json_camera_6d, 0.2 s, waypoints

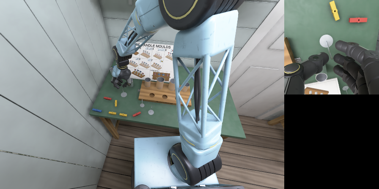R -147 -74 839, -15 53 83, -94 -34 4, 9, tips 0 -18 176, 30 16 178, 0 14 178, -30 16 178. Base. Camera 746, 0 -58 -82
{"arm": {"position": [-0.147, -0.074, 0.839], "rotation": [-0.304, 0.777, -0.551, -0.940, -0.337, 0.042], "gripper": 0.009, "thumb": [0.000, -0.018, 0.176], "index": [0.030, 0.016, 0.178], "middle": [0.000, 0.014, 0.178], "ring": [-0.030, 0.016, 0.178]}, "base": [0.000, 0.000, 0.000]}

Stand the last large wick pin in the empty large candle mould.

{"arm": {"position": [-0.146, -0.072, 0.841], "rotation": [-0.303, 0.779, -0.549, -0.940, -0.338, 0.040], "gripper": 0.000, "thumb": [0.000, -0.013, 0.176], "index": [0.030, 0.011, 0.178], "middle": [0.000, 0.008, 0.178], "ring": [-0.030, 0.011, 0.178]}, "base": [0.000, 0.000, 0.000]}
